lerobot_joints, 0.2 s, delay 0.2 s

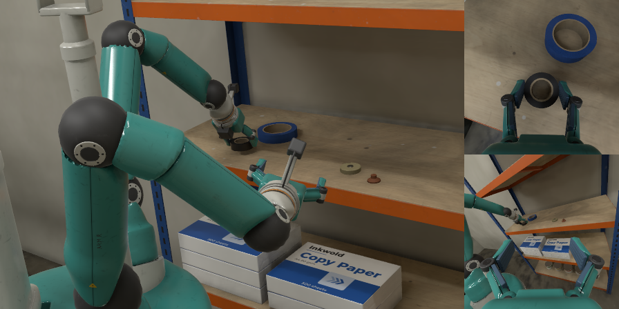R joints 9 1 137 83 65 58, 393 -65 1153, 34 94 -7, 88 -34 -33, 96. L joints 44 7 116 92 -21 90, 371 616 979, 31 57 -77, 88 -47 0, 60. Torso joints 530. Camera 213 -1229 1653, 6 93 -36, 99 -11 -11
{"right_j1.pos": 9.1, "right_j2.pos": 1.2, "right_j3.pos": 137.4, "right_j4.pos": 83.1, "right_j5.pos": 65.2, "right_j6.pos": 57.6, "right_grip.pos": 100, "left_j1.pos": 44.1, "left_j2.pos": 6.9, "left_j3.pos": 116.5, "left_j4.pos": 92.4, "left_j5.pos": -21.0, "left_j6.pos": 90.3, "left_grip.pos": 63, "t1.pos": 530.0}

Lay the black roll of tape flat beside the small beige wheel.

{"right_j1.pos": 9.1, "right_j2.pos": 1.1, "right_j3.pos": 137.5, "right_j4.pos": 83.1, "right_j5.pos": 65.1, "right_j6.pos": 57.6, "right_grip.pos": 100, "left_j1.pos": 33.5, "left_j2.pos": 6.0, "left_j3.pos": 115.9, "left_j4.pos": 99.8, "left_j5.pos": -25.2, "left_j6.pos": 82.8, "left_grip.pos": 53, "t1.pos": 530.0}
